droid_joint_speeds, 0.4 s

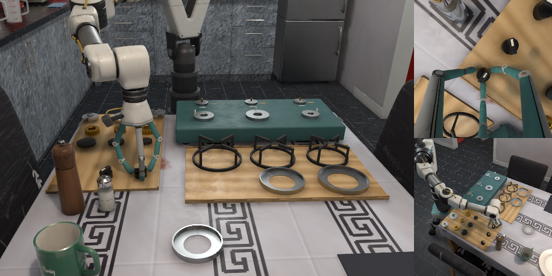R joints 78 53 -84 44 -92 79 10, 640 -519 22, 0 0 -100, -94 33 0, 42, tips 0 -28 199, 24 14 199, -24 14 199. Torso joints 321. Base. Camera 1468 -867 549, -75 50 -44, 56 83 1

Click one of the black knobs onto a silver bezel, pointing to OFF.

[0.00, 0.00, 0.00, 0.00, 0.00, 0.00, 0.00, 0.83, 0.000, 0.014, 0.000, -0.006, -0.004, 0.000, 0.006, -0.004, 0.000, 0.000, 0.000, 0.000, 0.000]
